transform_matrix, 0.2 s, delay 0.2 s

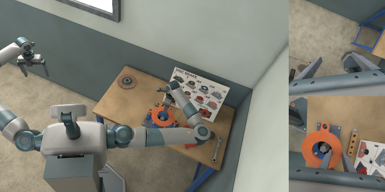R 387 -560 119, -1 0 -100, 87 -49 0, 40. L 595 322 270, 0 0 -100, 0 -100 0, 128. Base. Camera -464 -218 1442, 59 -12 -80, -8 -99 8
right matrix: 0.486 0.874 -0.005 0.387 0.874 -0.486 0.001 -0.560 -0.002 -0.005 -1.000 0.119; gripper: 0.040
left matrix: 1.000 0.001 -0.002 0.595 0.001 -1.000 0.001 0.322 -0.002 -0.001 -1.000 0.270; gripper: 0.128
base: 0.000 0.000 0.000

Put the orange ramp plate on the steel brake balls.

right matrix: 0.478 0.878 -0.033 0.385 0.878 -0.478 0.007 -0.558 -0.010 -0.032 -0.999 0.111; gripper: 0.025
left matrix: 1.000 0.001 -0.002 0.595 0.001 -1.000 -0.001 0.323 -0.002 0.001 -1.000 0.270
